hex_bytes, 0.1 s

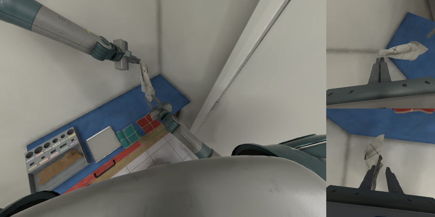R -88 608 458, -52 21 83, -85 0 -53, 35. L -146 432 593, 38 68 62, -1 68 -73, 2. Base. Head -12 58. Camera 1607, 0 85 53, 100 0 0

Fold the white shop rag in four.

800800800800800800B9F800800800800800800FFF800800800800800
